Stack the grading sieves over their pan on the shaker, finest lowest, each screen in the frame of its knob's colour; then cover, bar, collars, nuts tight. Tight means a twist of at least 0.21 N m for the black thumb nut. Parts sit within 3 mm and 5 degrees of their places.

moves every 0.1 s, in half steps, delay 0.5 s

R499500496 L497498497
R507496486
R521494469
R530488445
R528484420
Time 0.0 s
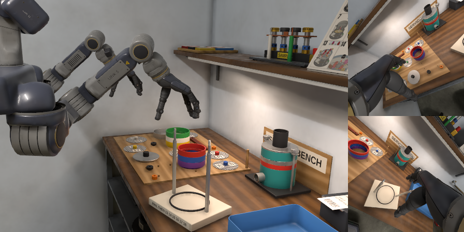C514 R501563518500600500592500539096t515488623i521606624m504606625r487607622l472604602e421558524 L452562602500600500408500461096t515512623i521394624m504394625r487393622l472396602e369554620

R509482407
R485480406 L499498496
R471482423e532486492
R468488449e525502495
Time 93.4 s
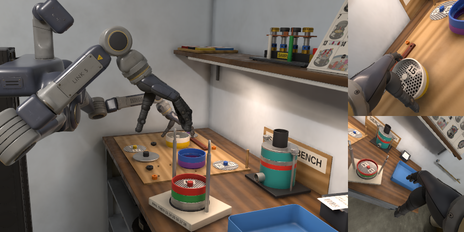C514 R493558463500600500597500524096t515488623i521606624m504606625r487607622l472604602e414554426 L507633686500600500400500501096t515530612i521377613m504376614r487376610l471381591e407592668

Li500512508m500513508r500512508l500511509
Lt500496503i500505503m500500499r500504503l500501501
Lt500498500i499502500
Lt500496501i499504501m501501499r500500499l500498498
Lt500491503i500508503m501506503r500505502l500503502
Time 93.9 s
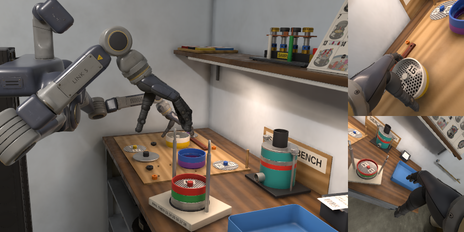C514 R493558463500600500597500524096t515488623i521606624m504606625r487607622l472604602e414554426 L507633686500600500400500501096t515527615i521381616m504381618r487381614l472387596e406592668

Lt500491503
Lt500491503i500508504m500505502r500503501
Lt499491503i499509504
Lt498491503i499510504m500506502r501503501
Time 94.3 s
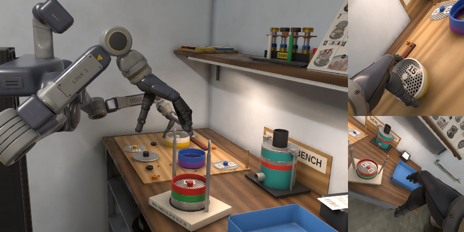C514 R493558463500600500597500524096t515488623i521606624m504606625r487607622l472604602e414554426 L507633686501600500400501501096t515523617i521384619m504384619r487388619l472391599e406592668

L499498498t498491503i499512504r501502501
L499494498t498490503m500507502r501503501
L500490500
L500474500t498487503i500513504r501504501
L499458496
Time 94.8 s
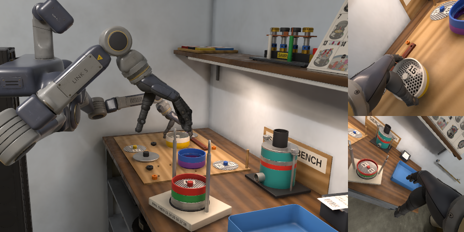C514 R493558463500600500597500524096t515488623i521606624m504606625r487607622l472604602e414554426 L507633686501600500400501501096t516519619i521385619m504386621r487389619l472394601e406592668

L507452476500506500500t497486504i499514505m500508502r501505501e509476508
L516456453500514500500t497485504m500509502e518476506
L526458427500518500500e527480501
L530460411500520500500t498482504i499515505e533484496
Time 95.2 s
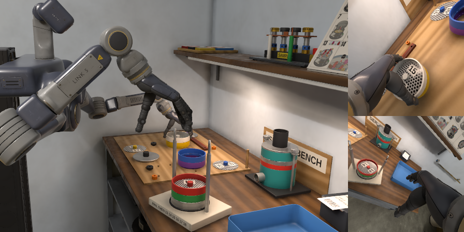C514 R493558464500600500597500524096t515488623i521606624m504606625r487607622l472604602e414554426 L507631686500600500400500501096t516519619i521386619m504386622r487389620l472394601e407591668

L529458403500522500500e539482494
L528458402500520500500t498480505i499517506m501510502e541480493
L525456402500518500500e544480490
L522458401500516500500t497479505i499518506e544480487
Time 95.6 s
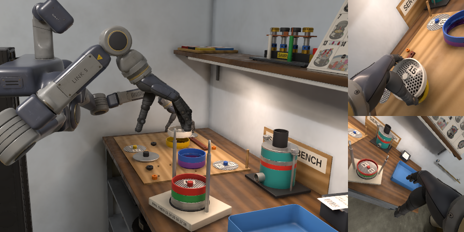C514 R492558464500600500597500524096t515488623i521606624m504606625r487607622l472604602e414554426 L510622679500600500400500508096t515519619i522386619m504387622r487390619l472394601e408588670

L521458403499514498500t497477505i499519506m500511502r501506502e544478487
L519458404499512498500
L517456401500510500500t498475505i498520506
L514456400500508500500
